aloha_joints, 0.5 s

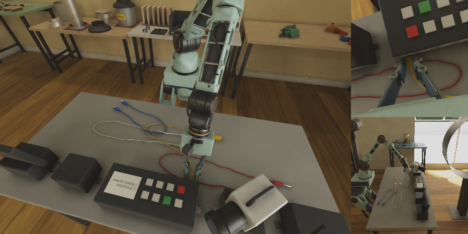R joints -39 40 -29 108 39 19 -17, 583 129 850, 36 0 -93, 0 -100 0, 20. Torso joints 330. Base. Camera 829 125 1398, -68 -15 -72, -22 98 0
[-0.674, 0.696, -0.508, 1.889, 0.683, 0.328, -0.289, 0.14, 0.330, 0.000, 0.000, 0.000]

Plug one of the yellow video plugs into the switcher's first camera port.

[-0.655, 0.720, -0.494, 1.856, 0.692, 0.301, -0.294, 0.00, 0.329, 0.000, 0.000, 0.000]
